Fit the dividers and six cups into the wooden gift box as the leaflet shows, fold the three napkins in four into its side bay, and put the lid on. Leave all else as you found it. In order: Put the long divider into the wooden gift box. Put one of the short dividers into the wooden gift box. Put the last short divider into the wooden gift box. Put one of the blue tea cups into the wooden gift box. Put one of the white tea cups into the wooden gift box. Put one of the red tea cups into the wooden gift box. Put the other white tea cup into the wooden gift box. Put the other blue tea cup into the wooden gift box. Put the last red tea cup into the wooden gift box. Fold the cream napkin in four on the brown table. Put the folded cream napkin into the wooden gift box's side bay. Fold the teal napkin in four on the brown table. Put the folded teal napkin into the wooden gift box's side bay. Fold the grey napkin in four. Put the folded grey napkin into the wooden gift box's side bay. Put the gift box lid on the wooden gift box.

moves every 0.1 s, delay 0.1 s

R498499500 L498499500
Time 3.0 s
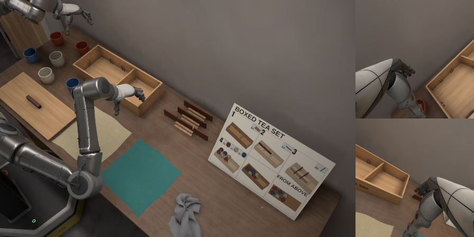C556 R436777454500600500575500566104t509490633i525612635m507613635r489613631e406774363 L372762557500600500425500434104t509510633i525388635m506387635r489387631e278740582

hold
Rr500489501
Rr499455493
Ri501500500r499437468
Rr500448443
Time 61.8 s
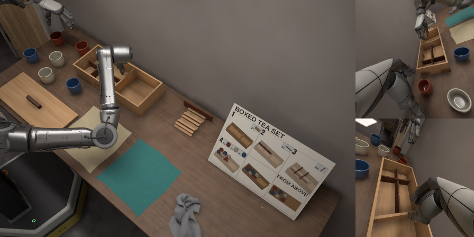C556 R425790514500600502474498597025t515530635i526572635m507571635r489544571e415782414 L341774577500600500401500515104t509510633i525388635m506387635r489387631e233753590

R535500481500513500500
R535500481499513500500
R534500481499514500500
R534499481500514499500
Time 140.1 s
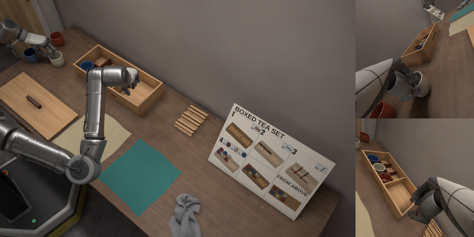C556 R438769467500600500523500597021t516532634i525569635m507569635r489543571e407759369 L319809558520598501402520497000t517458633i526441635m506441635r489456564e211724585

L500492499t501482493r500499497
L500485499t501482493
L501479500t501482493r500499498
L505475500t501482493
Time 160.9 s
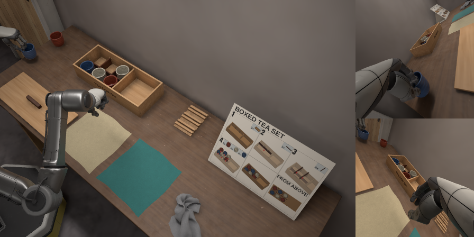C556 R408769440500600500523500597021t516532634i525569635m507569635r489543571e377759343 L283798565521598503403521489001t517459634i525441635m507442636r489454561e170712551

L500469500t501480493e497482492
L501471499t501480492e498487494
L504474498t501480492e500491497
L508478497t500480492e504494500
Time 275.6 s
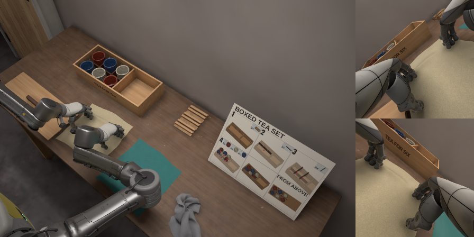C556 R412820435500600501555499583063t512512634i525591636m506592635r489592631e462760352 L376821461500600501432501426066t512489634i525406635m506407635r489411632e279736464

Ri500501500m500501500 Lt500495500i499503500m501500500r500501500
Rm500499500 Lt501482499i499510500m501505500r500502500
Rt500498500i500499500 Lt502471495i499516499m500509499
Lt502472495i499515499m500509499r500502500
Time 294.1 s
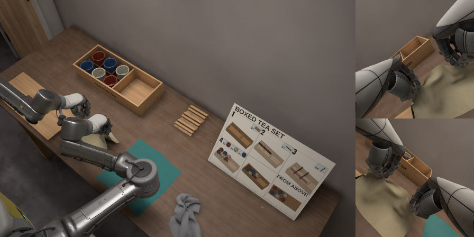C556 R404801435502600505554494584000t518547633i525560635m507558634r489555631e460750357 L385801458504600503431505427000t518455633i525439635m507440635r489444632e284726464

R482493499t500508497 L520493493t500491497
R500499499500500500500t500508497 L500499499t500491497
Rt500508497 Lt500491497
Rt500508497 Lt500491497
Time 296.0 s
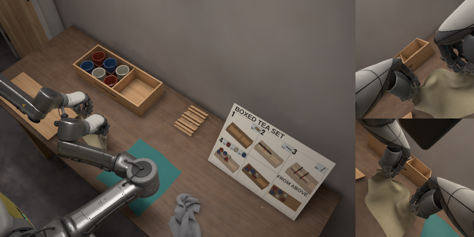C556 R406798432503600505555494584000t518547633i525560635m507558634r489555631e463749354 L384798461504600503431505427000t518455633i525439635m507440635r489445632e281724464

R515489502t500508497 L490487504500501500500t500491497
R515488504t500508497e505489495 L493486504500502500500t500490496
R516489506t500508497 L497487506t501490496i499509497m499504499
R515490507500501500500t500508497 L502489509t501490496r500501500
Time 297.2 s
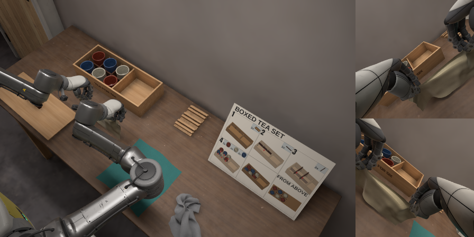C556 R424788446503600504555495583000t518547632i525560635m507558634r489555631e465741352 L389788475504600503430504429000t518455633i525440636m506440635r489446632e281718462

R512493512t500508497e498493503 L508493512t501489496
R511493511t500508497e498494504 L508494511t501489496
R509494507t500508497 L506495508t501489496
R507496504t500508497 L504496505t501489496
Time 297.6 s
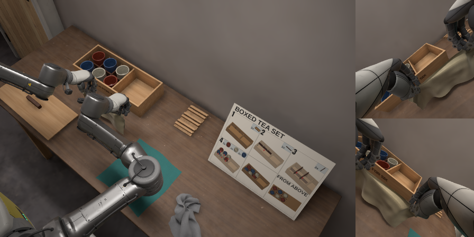C556 R428786451503600504555495583000t518547632i525560635m507558634r489555631e464739353 L392786479504600502430504429000t518455633i525440636m506441635r489446632e284717463

R504497502t500508497 L502497502t501489496
Rt500508497 Lt501489496
Rt500508497 Lt501489496
Rt500508497 Lt501489496
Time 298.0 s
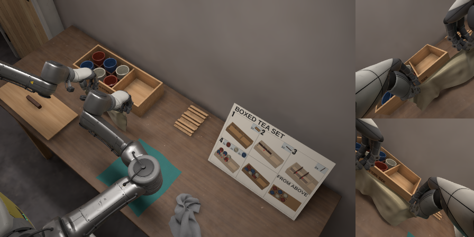C556 R429785452503600505555495583000t518547632i525560635m507558634r489555631e464739353 L393785481504600503430505429000t518455633i525440636m506441635r489446632e285717463

Rt500508497 Lt501489496
Rt500508497 Lt501489496
Rt500508497 Lt501489496
Rt500508497 Lt501489496
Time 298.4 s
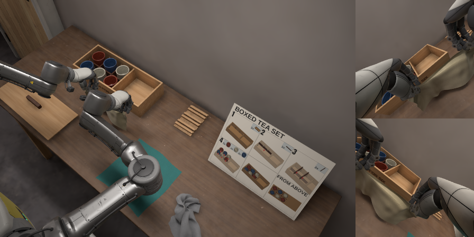C556 R429785452503600505555495583000t518547632i525560635m507558634r489555631e464739353 L393785481504600503430505429000t518455633i525440636m506441635r489446632e285717463

Rt500508497 Lt501489496
Rt500508497 Lt501489496
Rt500508497 Lt501489496
Rt500508497 Lt501489496
R499501497t500508497 L498501498t501489496
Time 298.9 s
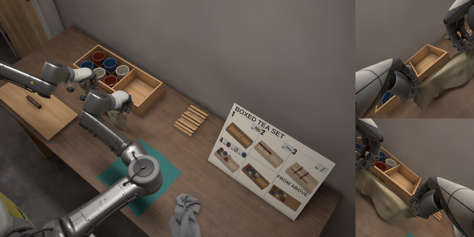C556 R429785452503600505555495583000t518547632i525560635m507558634r489555631e464739353 L393785481504600503430505429000t518455633i525440636m506441635r489446632e284717463

R498504496t500508497 L497504497501500500500t501489496
R497507494501500499500t500508497 L497507495t501489496
R496509493502500499500t500508497 L497509493501500499500t501489496
R495510493502500499500t500508497 L496510491502500499500t501489496e499505501
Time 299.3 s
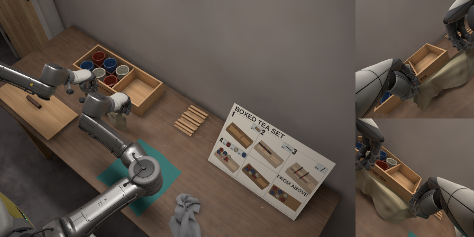C556 R428788451504600506555493583000t518547633i525560635m507558634r489555631e465741353 L392788479505600504430506429000t518455633i525440636m506441635r489446632e284719463

R494511492502500499500t500508497 L494511490502500499500t501489496
R493510491502500498500t500508497 L494510490502500498500t501489496
R492510490503500498500t500508497 L493509489502500497500t501489496
R492509489503500498500t500508497 L493508489502500497500t501489496
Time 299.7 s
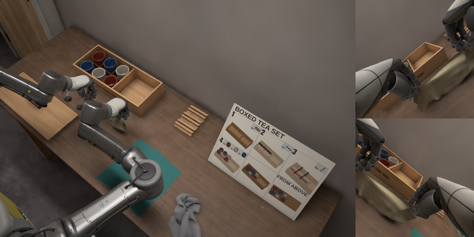C556 R425793448506599510555489583000t518547633i525560635m507558634r489555631e465745352 L389793476508599507430511429000t518455633i525440636m506441635r489446632e281722463

R492508488503500498500t500508497 L493508488503500498500t501489496
R493508488503500498500t500508497 L492508489503500498500t501489496
R493509489503500498500t500508497e500506499 L492509489502500498500t501489496
R492509489502500498500t500508497 L492509489502500497500t501489496
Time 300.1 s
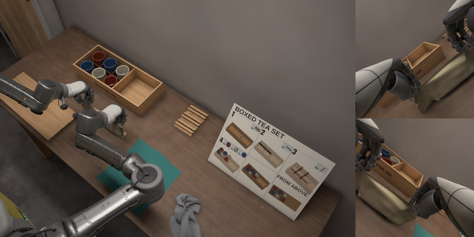C556 R422797443510598515555482582000t518547633i525560635m507558634r489555631e466749350 L386797471512599511431516430000t518455633i525440636m506441635r489446632e278726463

R493509489502500499500t500508497 L492509489503500497500t501489496
R493510489503500499500t500508497 L493510489503500498500t501489496
R493510490503500498500t500508497 L494510489502500498500t501489496
R493510490503500498500t500508497 L494510490502500498500t501489496
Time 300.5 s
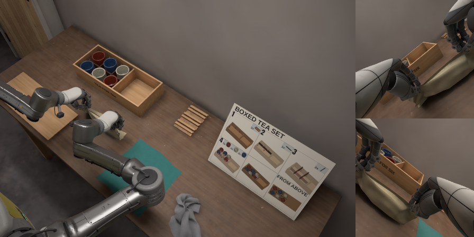C556 R419801440512598518554478581000t518547633i525560635m507558634r489555631e466753350 L383801467515598515432521430000t518455633i525440636m506441635r489446632e275732463

R493510490503500498500t500508497 L493510490503500497500t501489496
R493510490503500498500t500508497 L493510490503500497500t501489496
R493510489503500498500t500508497 L493510490503500498500t501489496
R493511489503500498500t500508497 L493510489502500498500t501489496e498509500
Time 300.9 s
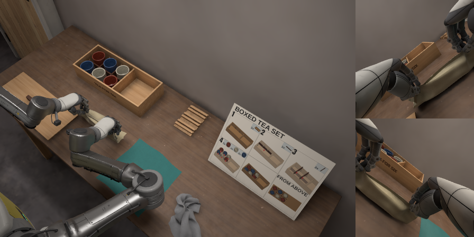C556 R416806436515596523553473580000t518547633i525560635m507558634r489555631e465759349 L380806464519596519433527431000t518455633i525440636m506441635r489446632e273737463

R494510490503500498500t500508497 L493510489502500497500t501489496
R494510490503500498500t500508497 L493510490503500497500t501489496
R493510490503500498500t500508497 L493510490503500498500t501489496
R493511490503500498500t500508497e497509500 L493510490503500498500t501489496
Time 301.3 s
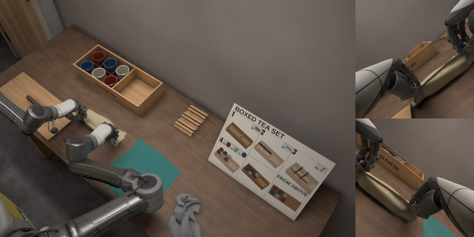C556 R413810432518594527552467579000t518547633i525560635m507558634r489555631e464764348 L377810460523595523434532432000t518455633i525440636m506441635r489446632e271742462

R493511489503500498500t500508497 L493511490503500498500t501489496
R493510489503500498500t500508497 L493510490503501497500t501489496
R494510490503500498500t500508497 L493510489502501497500t501489496
R494509491503500498500t500508497 L493509490502500498500t501489496
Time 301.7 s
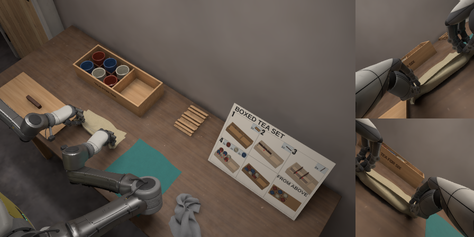C556 R410815428521592532551462577000t518547633i525560635m507558634r489555631e463768348 L374815456527593526435538434000t518455633i525440636m506441635r489446632e269748461

R494509491503500498500t500508497 L494508491503500498500t501489496
R495507492502500498500t500508497 L496506492502500498500t501489496
R496505494501500499500t500508497 L497504494501500498500t501489496
R498502496501500499500t500508497 L498502497501500499500t501489496
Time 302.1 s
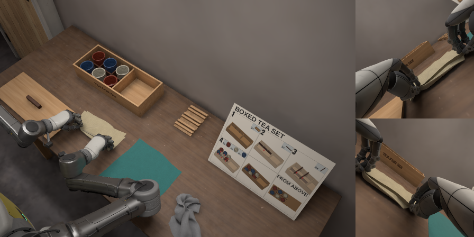C556 R408818425523591535550458576000t518547633i525560635m507558634r489555631e461772348 L372818453530591529436542435000t518455633i525440636m506441635r489446632e268753460

R500500498t500508497 Lt501489496
Rt500508497e501496501 Lt501489496
Rt500508497 Lt501489496
Rt500508497 Lt501489496
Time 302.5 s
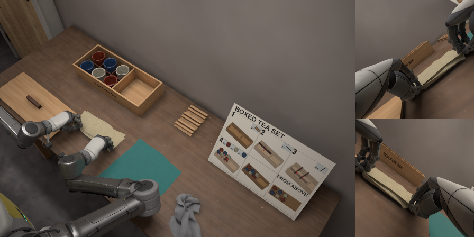C556 R408818425524591535550458576000t518547633i525560635m507558634r489555631e461772348 L372818453530591529436542435000t518455633i525440636m506441635r489446632e268753460

Rt500508497 Lt501489496
Rt500504498i499496498m500501500r500503500 Lt500494498i499505498m500501499r500497500
Rt498494501i500503500m500506501r500509500 Lt499504500i499498499m500496500r500491500
Rt498487501i500508500m500510501r500508499 Lt498511501i500493500m500492500r500486500
Rt498486502i500509501r500509500 Lt498513501i500491500m500492500
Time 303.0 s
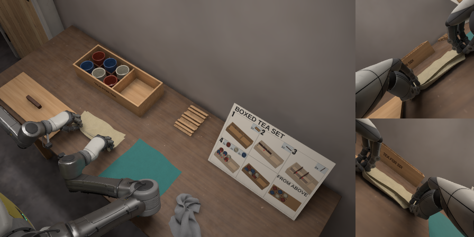C556 R408818425524591535550458576006t517541633i525563635m507564635r489562631e461772348 L372818453530591529436542435006t517459633i524438635m507437635r489437632e267753460

Rr500507500 Lt498509501i500494501
Ri500502500
Rt500499500
hold
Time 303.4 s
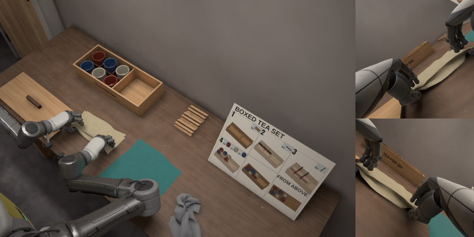C556 R408818425524591535550458576020t516532634i525569635m507568635r489569631e461772348 L372818453530591529436542435020t516468634i524431636m507431635r489431632e267753460

Lt500499500
Rt500498500i500501500m500502500r500502500 Lt500500499i500499500m500499501r500499500
Rt499495500i500505500m500505500r500505500 Lt499504500i500495500m500495501r500495500
Rt499493500i500507500m500507500r500507500 Lt499507500i500493500m500493500r500492500
Rt499493500
Rt499494500m500503500
Rt499494500 Lt499504500
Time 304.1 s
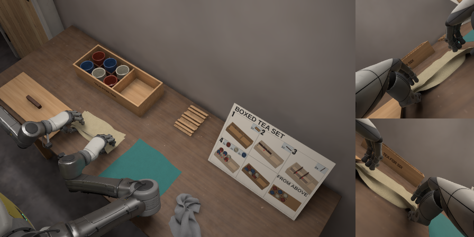C556 R408818425524591535550458576031t515528634i525576635m507575635r489576631e461772348 L372818453530591529436542435031t515472634i524425636m507425635r489423632e267753460

hold
R499499498t499494501 L499499498t499504500
R499498497 L498498497
R498498496t499495501 L498497496t499504501
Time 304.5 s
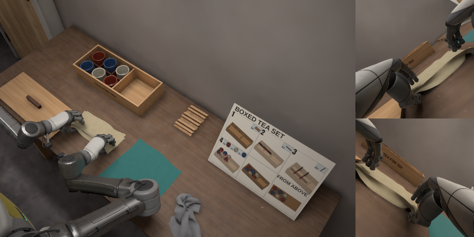C556 R408818425524591535550458576035t514525634i525576635m507576635r489577631e461772348 L372818453530591529436542435035t514476634i524424636m507424635r489423632e267753460

R498498496t499496501 L499497496
R498497497 L499497497t500499500
R499497497 L499497497
R499497497t500501500 L499496497
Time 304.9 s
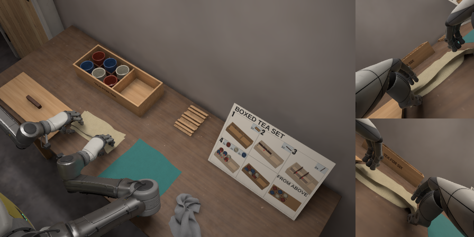C556 R407817424524591535550458576038t514521635i525576635m507576635r489577631e461772348 L371817452530591529436542435035t514476634i524424636m507424635r489423632e267753460

R499496497i500502500m500502500r500502500 L499496497i500498500m500498500r500499500e502496501
R499495498499500501500t500498499i500506500m500506500r500506500 L499496498499500501500t499504500i500495500m500495500r500495500
R500495499498499502500t499494499i500509500m500509500r500509500 L499495499498501502500t499507500i500492500m500492500r500492500
R502493499496498502500t499491499i500510500m500510500r500510500 L500492500497502504500t498510500i500490500m500490500r500490500
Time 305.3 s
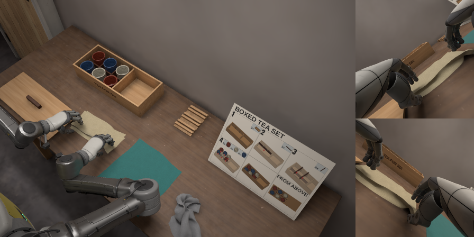C556 R407815424522592533550460577049t513518634i525583635m507584635r489584631e461771348 L370815451528592527435539435046t513481634i525418636m507418635r489417632e266750460

R503490499495497503500t499493500 L500490501496503505500t499508500i500492500m500492500r500492500
R503488499494497504500 L500488502496503506500
R503487500493497504500e508482498 L500487502495503506500
R503487500493497504500e508480498 L500486502494503506500
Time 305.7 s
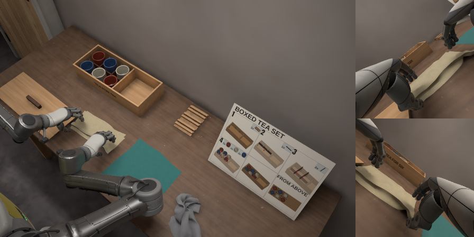C556 R408812424516595526548470582059t512513634i525588635m507588635r489589631e465765347 L370811452522595521430530436059t512487634i525412636m507411635r489411632e265742460

R503486499493497504500 L500486502494503506500
R503486499493496504500 L500486502495503506500
R503487499493496504500 L500487501495504506500
R503488499493497504500 L500488501495504506500
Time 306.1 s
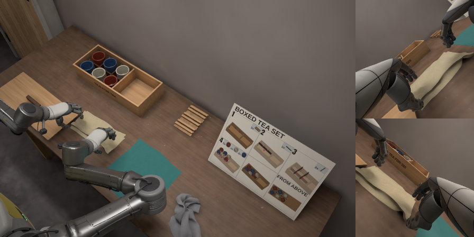C556 R409806423508599515545483588059t512513634i525588635m507588635r489589631e468757345 L370806453513599510423516438059t512487634i525412636m507411635r489410632e264732460

R502489499494497504500 L500488501495503505500
R502490500495498503500 L500490501496502504500
R502493499497499502500 L500493500498501503500
R501496499 L500496500
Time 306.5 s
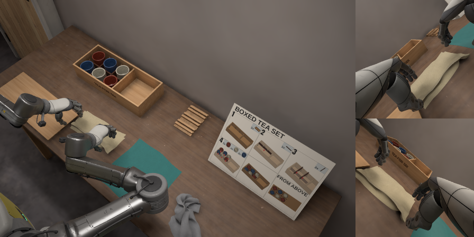C556 R409803423504600509543490590059t512513634i525588635m507588635r489589631e469753344 L370803454508600505421509439059t512487634i525412636m507411635r489410632e264727459

hold
R500499499500500500500 L500499499500500500500
L500499498
hold
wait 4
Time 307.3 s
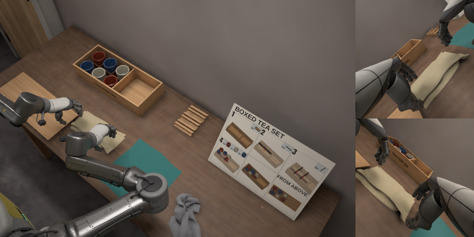C556 R409803423504600508543491590059t512513634i525588635m507588635r489589631e469753344 L370802454507600505421509439059t512487634i525412636m507411635r489410632e264726459

R501499501500497500500i500501500m500501500 L501499499500503500500
R501499503500494500500t499496500i500504500m500504500r500504500 L502499498500506501500t499504500i500496500m500496500r500496500
R502499506500490500500t499494500i500506500m500506500r500506500 L502499497500508501500t499506500i500494500m500494500r500494500
R503499509499487500500 L503499497500511500500
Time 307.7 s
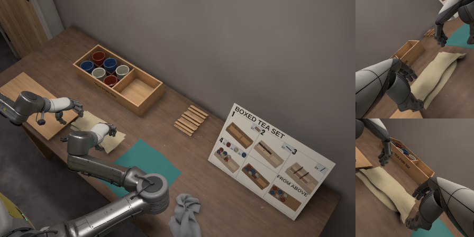C556 R410803426503600508533492594068t512509634i525593635m507593635r489594631e470752343 L370802453507600504415508447068t512491634i525407636m507407635r489406632e264726459

R503499511499486500500r500503500e505491494 L504499497500513500500e498493499
R503499512500484500500e504491495 L504499497500514501500
R504499513500484500500e504491495 L504499496500515501500
R504500512500484501500 L504499496500515500500
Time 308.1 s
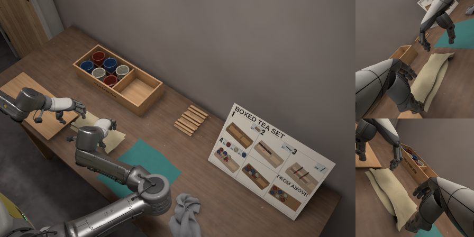C556 R411803432502600507510493599071t511507634i525594635m507594635r489595631e472748341 L372803452506600503406507467070t512492634i525406636m507406635r489405632e263723458

R503499512500483501500 L504499496500515500500
R503500512499483500500 L504500496499515501500
R504500512499484500500 L504499496500514501500
R504499513500484500500 L504499496500514501500
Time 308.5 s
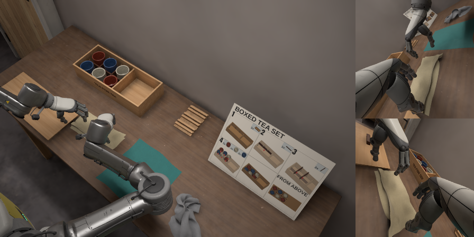C556 R412803437501600505488495599071t511507634i525594635m507594635r489595631e472743341 L374803451506600501401506486070t512493634i525406636m507405635r489405632e265720458

R504498513500484501500 L504499496500515501500
R503499512500484501500 L504499496500515501500
R503499512500484500500 L504499495499514501500e520478501
R504499512500484500500 L504500496499514501500
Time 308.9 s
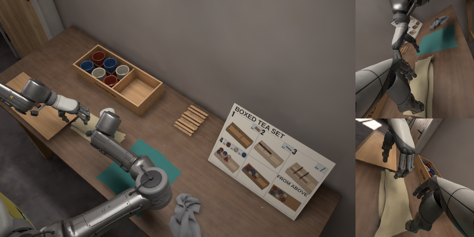C556 R413803443499600504464496593071t511507634i525594635m507594635r489595631e471737344 L375803450505600499401505509070t512493634i525406636m507405635r489405632e270712458

R503499512500484500500 L505500496500515501500
R500500512499484500500 L507500495501515501500e532473499
R496501513499485500500e485491520 L509501495501514501500e532484501
R491503513500485499500e485501521 L511504492500514501500e527499505
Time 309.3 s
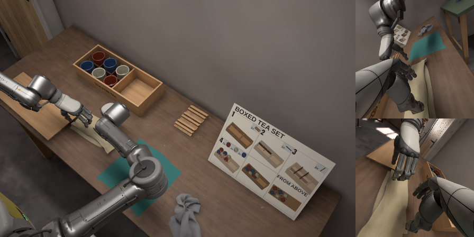C556 R413804450498600503440497580071t511507634i525594635m507594635r489595631e466731350 L379804448504600499406504533070t512493634i525406636m507405635r489405632e282702458

R486505513500485499500e483509523 L515506489501515502500
R481508513499486499500 L518508487501515502500
R480508512499487499500 L518508488500514501500
R481507511500488499500 L516507489500512501500
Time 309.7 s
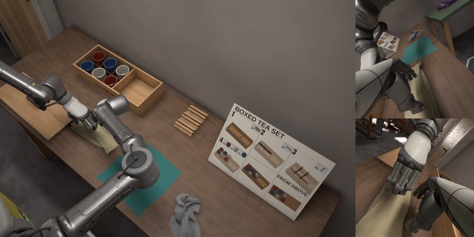C556 R406808455499600501426498567071t511507634i525594635m507594635r489595631e459736360 L385807445502600499414502551071t512493634i525406636m507405635r489405632e291709461

R485505508500491499500 L513505490501509501500
R489503505500494499500 L510503493501507500500
R494501501500497500500 L505501495500504500500
R498500499
